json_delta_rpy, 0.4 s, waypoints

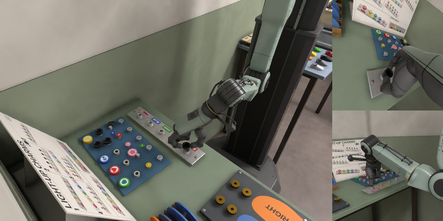R 532 -41 852, 1 0 -100, 67 -74 1, 12, tips 22 34 128, 23 78 131, 8 53 80, -13 50 71. Camera 1038 282 1535, -58 -48 -65, -65 76 1

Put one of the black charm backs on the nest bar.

{"arm": {"position": {"x": -1.3, "y": 0.2, "z": -3.0}, "rotation": {"roll": 0.3, "pitch": 0.5, "yaw": -0.1}, "grip": 0.08, "thumb": {"thumb_x": -0.4, "thumb_y": 1.0, "thumb_z": -0.8}, "index": {"index_x": 0.0, "index_y": -3.0, "index_z": -1.1}, "middle": {"middle_x": 0.0, "middle_y": 0.0, "middle_z": -0.1}, "ring": {"ring_x": 0.0, "ring_y": 0.0, "ring_z": -0.1}}}
